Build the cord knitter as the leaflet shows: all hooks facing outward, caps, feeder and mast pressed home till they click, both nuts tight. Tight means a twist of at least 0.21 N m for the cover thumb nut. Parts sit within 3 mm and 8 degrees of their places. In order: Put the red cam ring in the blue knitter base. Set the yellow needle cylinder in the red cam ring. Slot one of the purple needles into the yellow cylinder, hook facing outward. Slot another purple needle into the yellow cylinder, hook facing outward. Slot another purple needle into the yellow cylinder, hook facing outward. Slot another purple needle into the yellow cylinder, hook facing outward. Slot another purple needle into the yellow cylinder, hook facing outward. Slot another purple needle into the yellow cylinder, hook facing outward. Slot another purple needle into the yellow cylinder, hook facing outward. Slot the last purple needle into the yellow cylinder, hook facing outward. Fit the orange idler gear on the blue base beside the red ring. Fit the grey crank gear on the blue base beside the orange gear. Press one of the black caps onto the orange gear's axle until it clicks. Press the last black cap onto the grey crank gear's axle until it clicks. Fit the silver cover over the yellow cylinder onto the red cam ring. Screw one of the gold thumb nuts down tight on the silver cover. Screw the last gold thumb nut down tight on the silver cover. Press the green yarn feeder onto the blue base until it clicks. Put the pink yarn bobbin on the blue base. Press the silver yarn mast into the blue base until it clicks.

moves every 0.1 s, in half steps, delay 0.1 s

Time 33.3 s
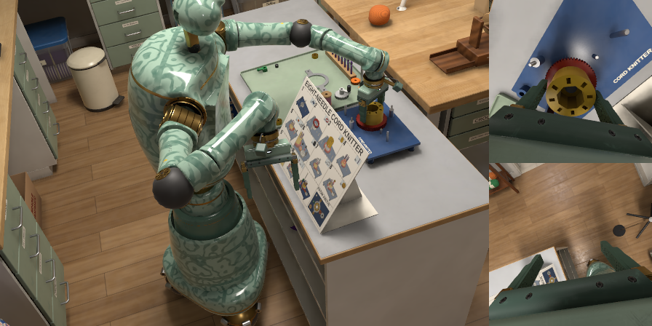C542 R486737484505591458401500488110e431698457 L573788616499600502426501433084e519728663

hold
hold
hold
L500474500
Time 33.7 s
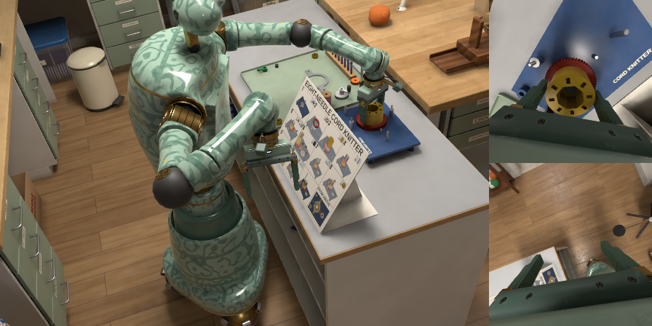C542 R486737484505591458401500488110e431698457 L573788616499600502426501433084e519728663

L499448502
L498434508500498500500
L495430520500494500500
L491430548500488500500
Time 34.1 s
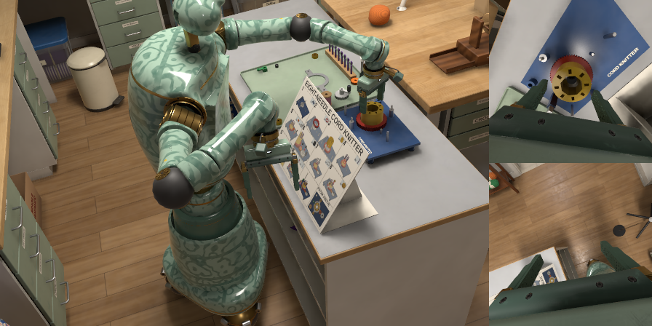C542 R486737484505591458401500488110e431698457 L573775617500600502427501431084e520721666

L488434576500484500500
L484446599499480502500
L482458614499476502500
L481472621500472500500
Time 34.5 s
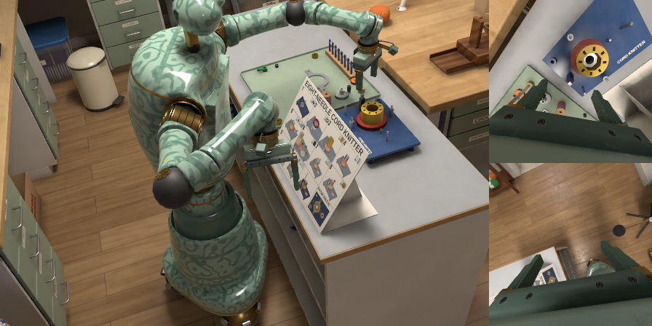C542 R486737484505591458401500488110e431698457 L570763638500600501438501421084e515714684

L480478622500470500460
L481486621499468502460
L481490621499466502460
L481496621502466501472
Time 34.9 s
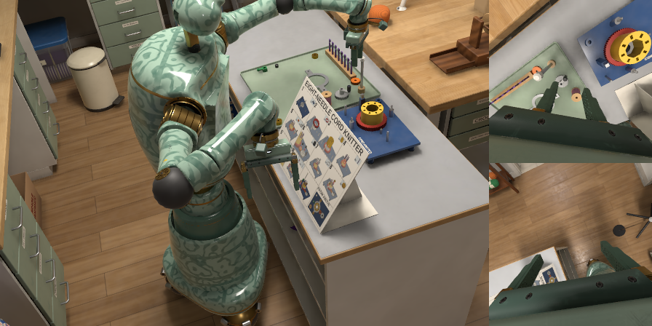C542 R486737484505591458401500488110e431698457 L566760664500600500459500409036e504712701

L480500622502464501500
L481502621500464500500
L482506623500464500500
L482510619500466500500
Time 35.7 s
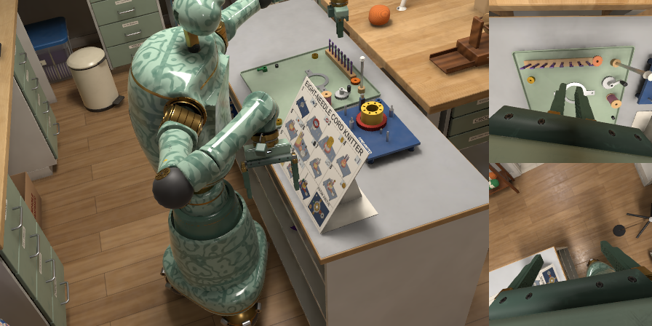C542 R486737484505591458401500488110e431698457 L558764718499600500511500401018e486715718

L482534614501476498500
L484544604501480498500
L486550591503482499500
L494550559503488499500
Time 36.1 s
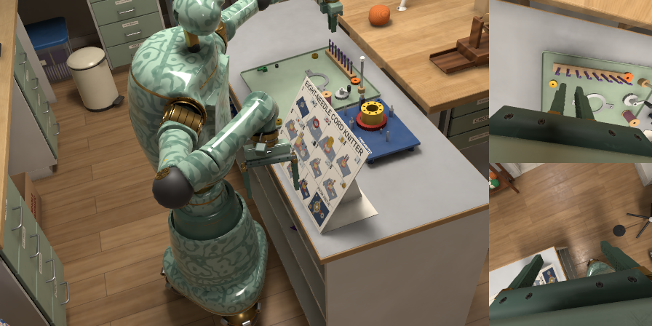C542 R486736484505591458401500488110e431698457 L554774742499600500527500404018e486718718

L496542530503494499500
L500524512
hold
hold
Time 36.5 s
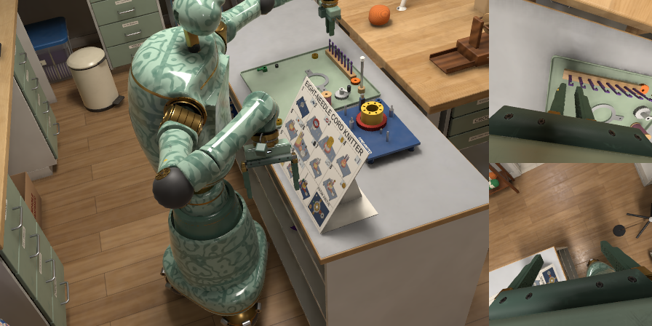C542 R486737484505591458401500488110e431698457 L554780746499600500530501405018e488720717

hold
hold
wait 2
L495520497500498500500e496500502
L494540494500496500500
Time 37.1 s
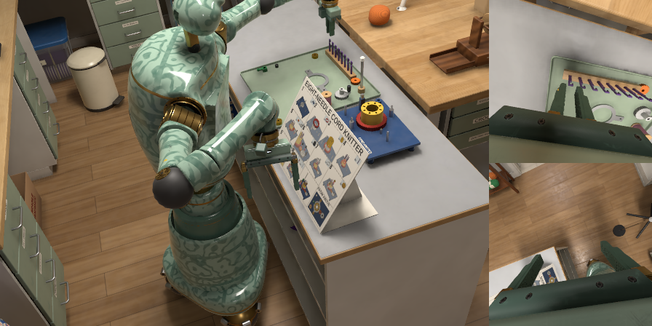C542 R486737484505591458401500488110e431698457 L554781745499600501530501405018e487720717

L495542497
L498534499
L500518500
hold
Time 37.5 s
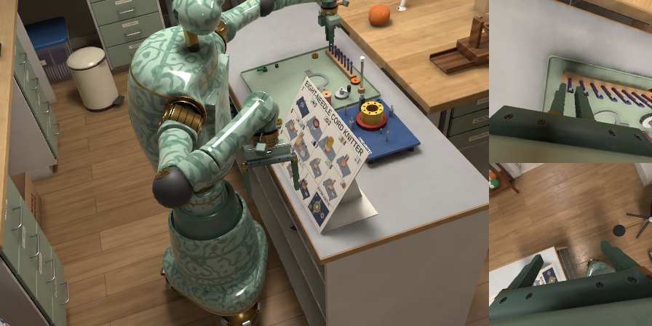C542 R486737484505591458401500488110e431698457 L553789745499600501531501405018e488723717

hold
L498500499500500500491
hold
hold
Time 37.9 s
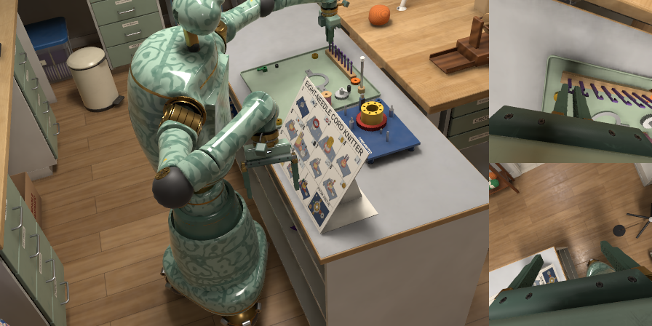C542 R486737484505591458401500488110e431698457 L553789745500600501531501405011e487723717

hold
L499500502500500500497
hold
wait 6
L500478500500500500495
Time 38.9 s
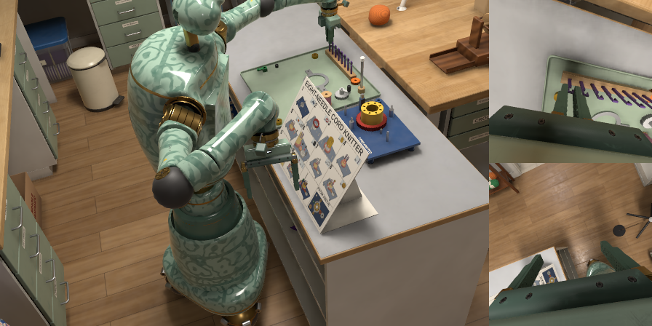C542 R486737484505591458401500488110e431698457 L553789745499600501531501405011e488723717

L500452500
L498430499
L499420495
L500422479
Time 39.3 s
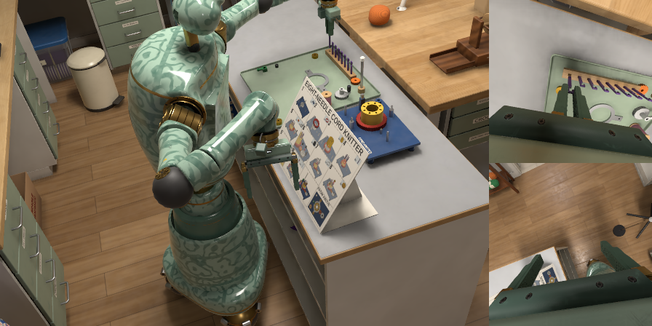C542 R486737484505590458401500488110e431698457 L553775745500600501531501405011e486718718

L506426457
L512432428
L516440405
L516452393
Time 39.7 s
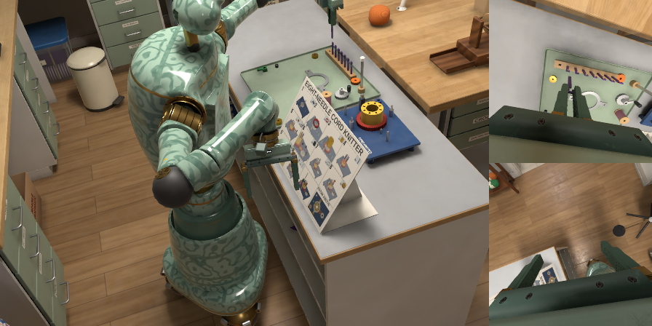C542 R486737484505590458401500488110e431698457 L556760730500600501532501405011e484713719

L518460386e516478488
L520470382
L518474381497500501500
L517478378
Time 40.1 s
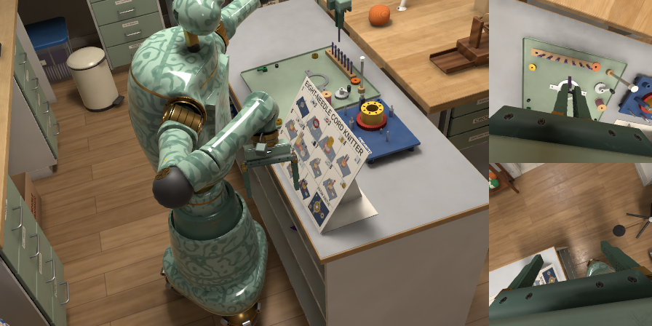C542 R486737484505590458401500488110e431698457 L560753705500600501532501405011e489709716

L519482379
L520486382
L518488381
L518492381
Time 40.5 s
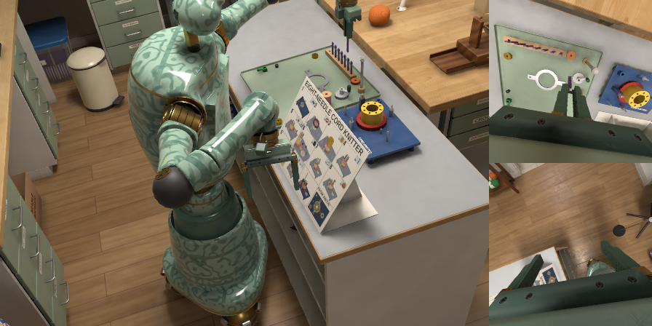C542 R486737484505590458401500488110e431698457 L564749679500600501532501405011e498706707

L519492379
L518494381498502499500
L517498383
L519500384498500499500
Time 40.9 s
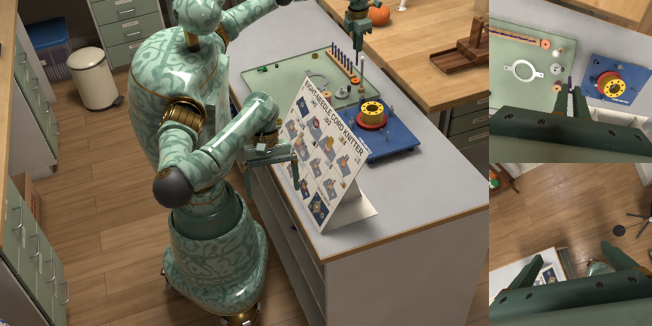C542 R486737484505590458401500488110e431698457 L568749652500600501531501405011e509703692

L520502382
L519506384498500499500
L519508384
L517514387
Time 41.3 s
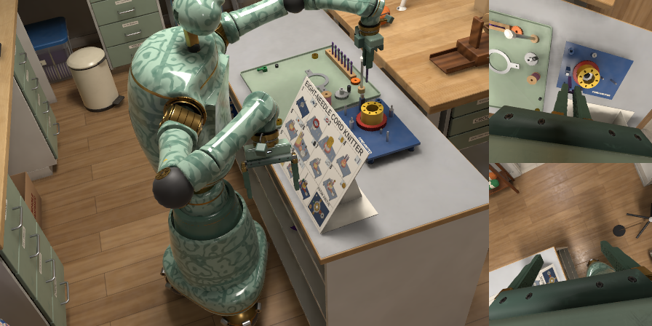C542 R486737484505590458401500488110e431698457 L572750626500600500531500405011e517702672

L516520396
L512526424
L508528454
L505528480
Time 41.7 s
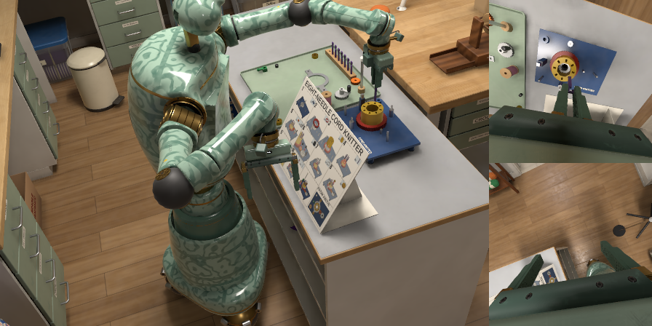C542 R486737484505591458401500488110e431698457 L575755608500600500531500405011e520706655

L502526497
L499516502
hold
hold
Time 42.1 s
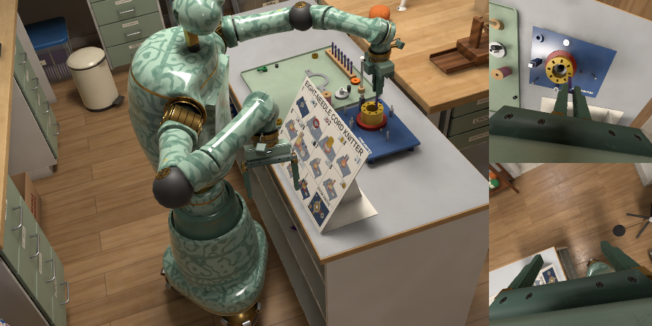C542 R486737484505591458401500488110e431698457 L575759608500600500531500405011e520708655

hold
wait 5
L500512500500502500500
L500524500
L500524500501502498500
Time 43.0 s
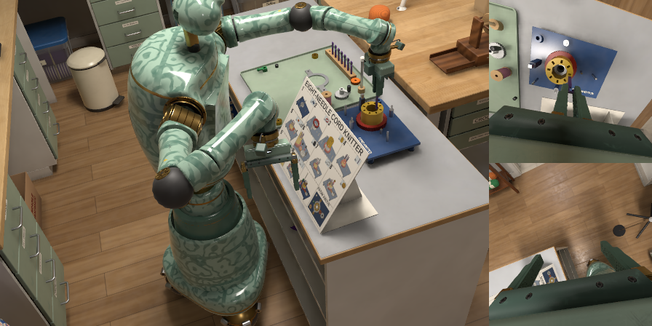C542 R486737484505591458401500488110e431698457 L575762608500600500530500405011e520709655

L499518502
L499514502500500500500
L500510500
L500506500
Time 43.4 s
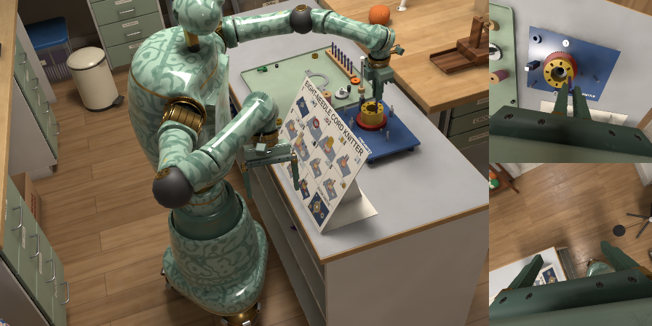C542 R486737484505591458401500488110e431698457 L576765608501600500530500405011e520711655

hold
hold
hold
L498512499
L500524500
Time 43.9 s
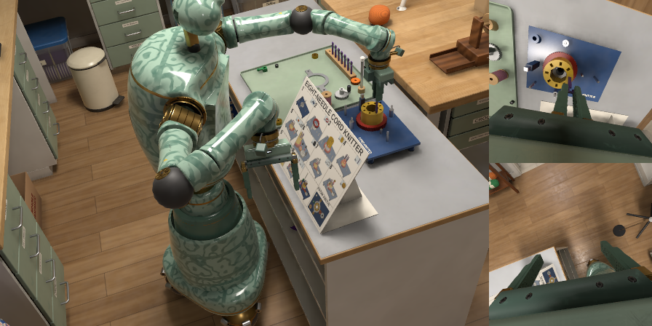C542 R486737484505591458401500488110e431698457 L576766608501600500530500405011e521712655

L500528500
L500528500
L497522501
L499514502
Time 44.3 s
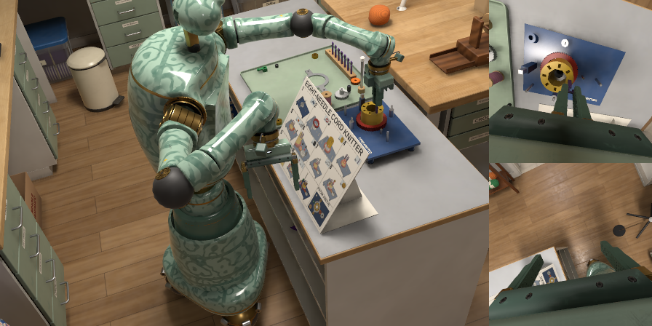C542 R486737484505591458401500488110e431698457 L576772608500600500530500405011e521715656

hold
hold
hold
L498502499500500500510
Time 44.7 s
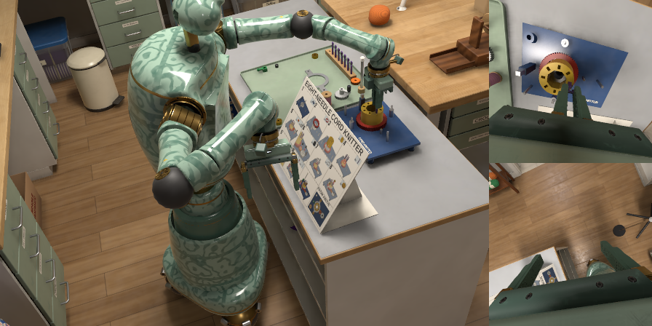C542 R486737484505591458401500488110e431698457 L576773608501600500530500405011e521716656

L498502499500500500506
L500500500
hold
hold
hold
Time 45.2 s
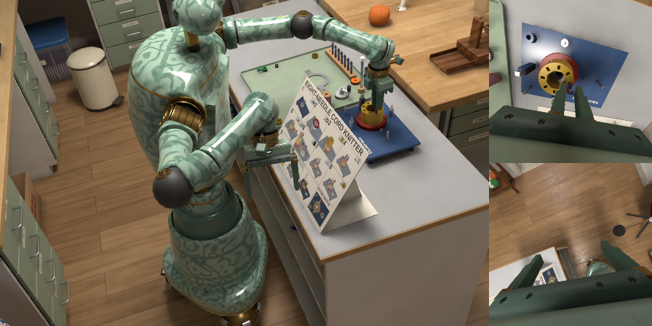C542 R486737484505591458401500488110e431698457 L576774608501600500530500405017e521716655

L499476502
L498456508
L493454533
L488464560
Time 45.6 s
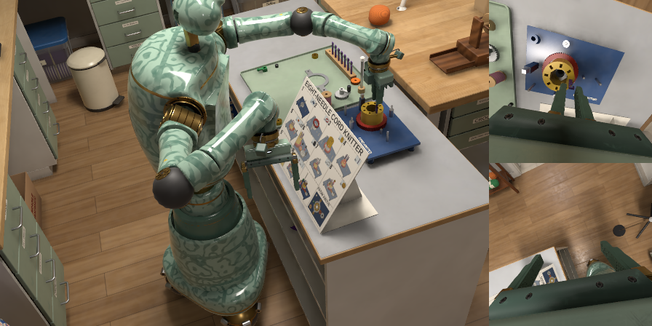C542 R486737484505591458401500488110e431698457 L575767611501600500530500405017e520712659

L485474590
L481482612
L481488621
L479492624
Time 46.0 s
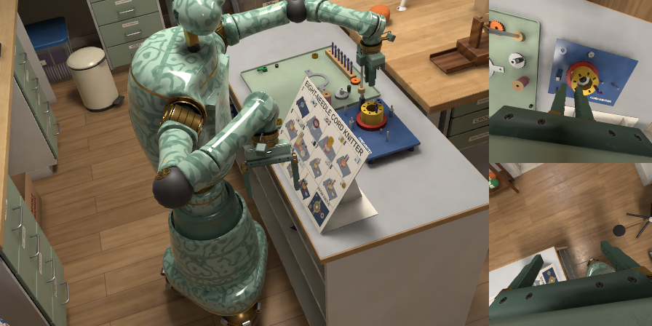C542 R486737484505591458401500488110e431698457 L572762633501600500530500405017e516710680

L478498626
L481502625501498503500
L481506625
L480506622
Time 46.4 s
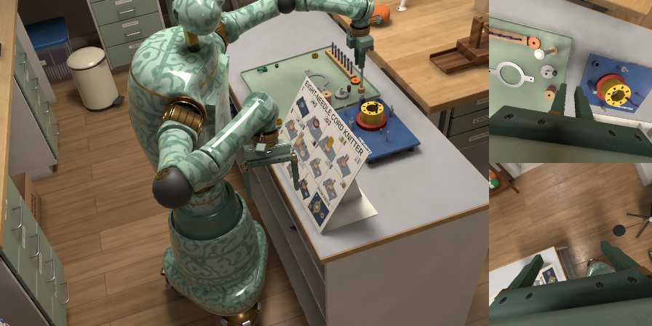C542 R486737484505591458401500488110e431698457 L568763661500600500531500405017e506711699

L478508621
L479510620
L481512621
L481514621
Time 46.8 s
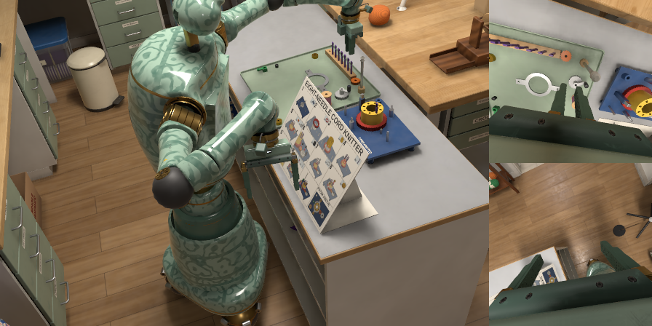C542 R486737484505591458401500488110e431698457 L563765688500600500531500405017e495714711

L480518622502498501500
L480518618
L480522618e472502521
L481526616
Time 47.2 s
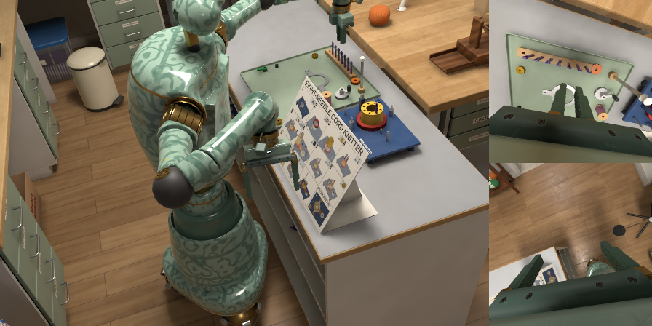C542 R486737484505591458401500488110e431698457 L559770715499600500531500405017e487716717

L482532610
L483538601
L489538570
L495534541
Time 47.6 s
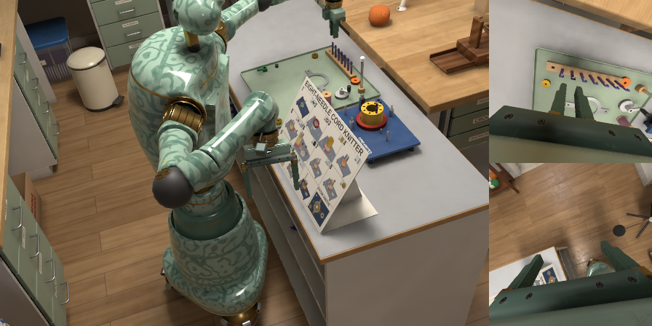C542 R486736484505591458401500488110e431698457 L556778736499600500531500405017e486719718

L497518517
L500506504
hold
hold
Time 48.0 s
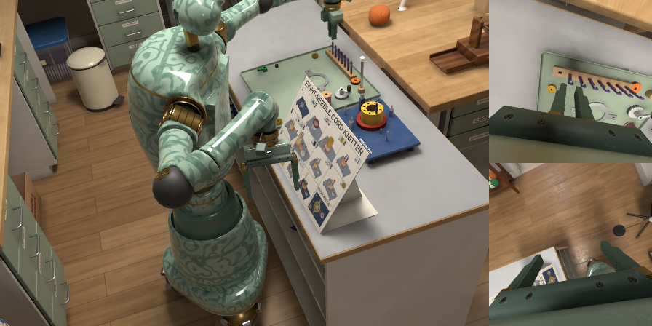C542 R486737484505591458401500488110e431698457 L555780739499600500531501405017e487720718

hold
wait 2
L500518500501498498500
L500538500
L500540500
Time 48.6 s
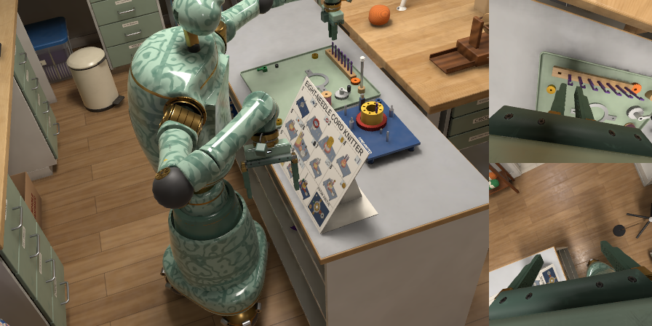C542 R486737484505591458401500488110e431698457 L555783738500600501532501405017e487721717

L498530499
L499514497
hold
hold
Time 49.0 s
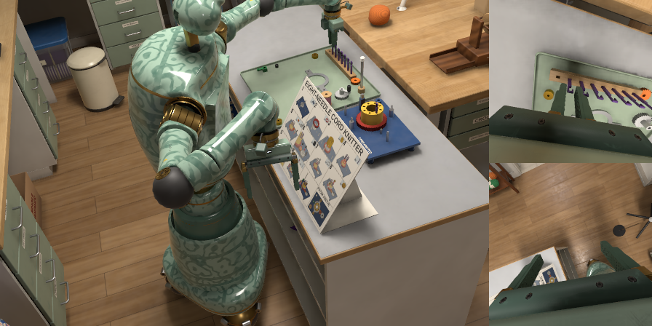C542 R486737484505591458401500488110e431698457 L555789738500600501532501405017e487723717

L499498502500500500492
hold
hold
hold
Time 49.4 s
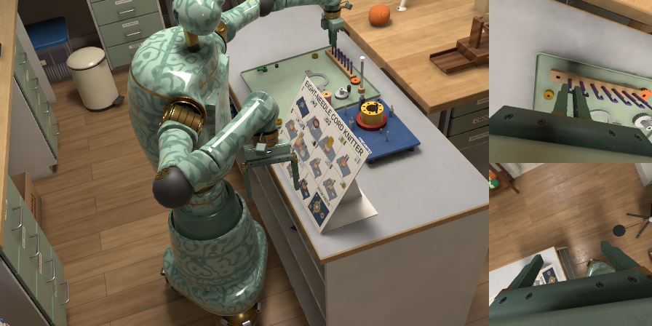C542 R486737484505591458401500488110e431698457 L555789738500600501532501405011e487723717

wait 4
L498474499500500500495
L498448499
L498426499
L500416493500502500500
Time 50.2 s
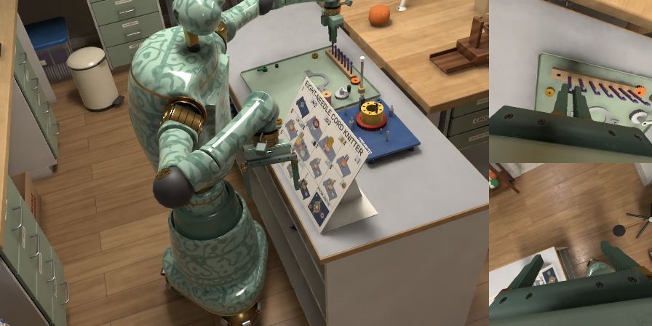C542 R486737484505591458401500488110e431698457 L555781738500600501532501405011e486719718

L502414473500506500500
L505418447499510502500
L508422419499512502500e504470498
L511434398499516502500
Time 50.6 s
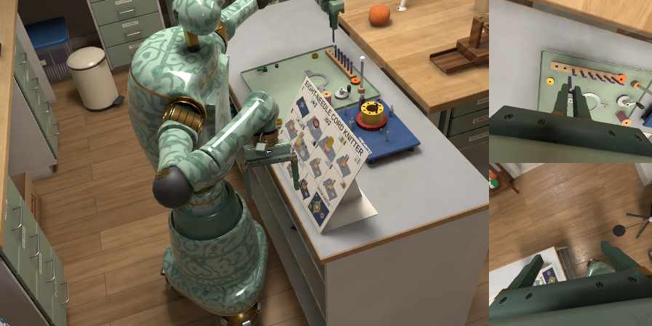C542 R486737484505590458401500488110e431698457 L556762730501600501527501404011e485713719

L511446389499518502500
L513456382499520502500
L513462378499524502500
L512468375499524502500
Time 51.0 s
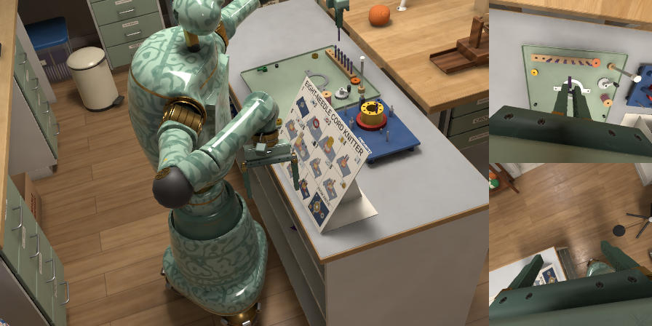C542 R486737484505590458401500488110e431698457 L559751705500600501513501401011e490709715

L512474375497524501500
L514478376497526501500
L515482375497526501500
L513486374498526499500
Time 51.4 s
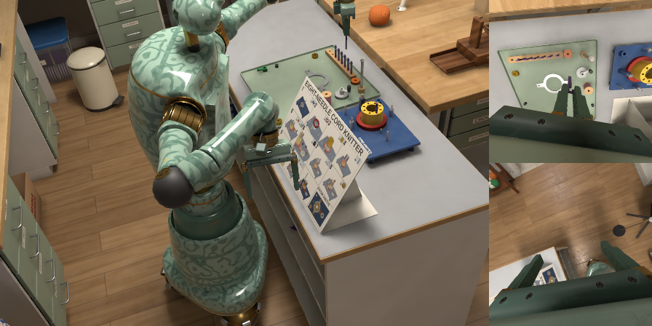C542 R486737484505590458401500488110e431698457 L562745678500600500494500400011e499706706

L513488374498526499500
L512492375498524499500
L513496374500524500500
L512500375500522500500
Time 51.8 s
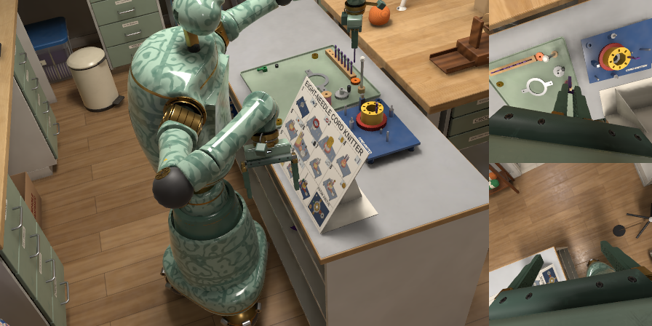C542 R486737484505590458401500488110e431698457 L565743650500600500475500403011e510703690

L513508378498520499500
L513516378498520499500
L513526385498516499500
L512536396498512499500
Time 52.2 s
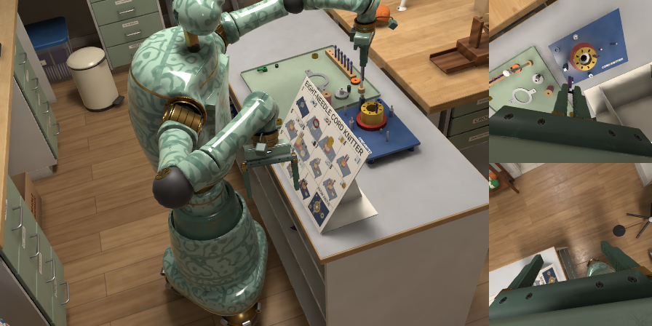C542 R486737484505590458401500488110e431698457 L568746622499600500460500408011e518704670

L507544428498508499500
L504546461499506497500
L504542486
L501532498
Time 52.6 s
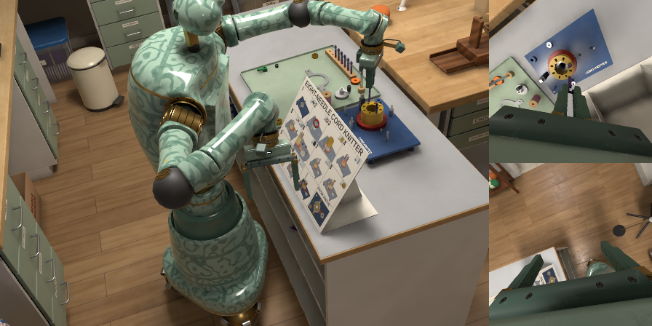C542 R486737484505591458401500488110e431698457 L570755608500600500454500411011e520710661

L499516502
hold
hold
hold
hold
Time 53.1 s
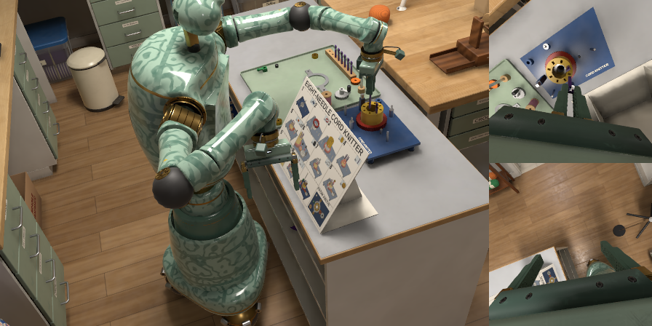C542 R486737484505591458401500488110e431698457 L570759608500600500454500411011e520711661

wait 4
L499512502
L499524502
L500524500
L500518500
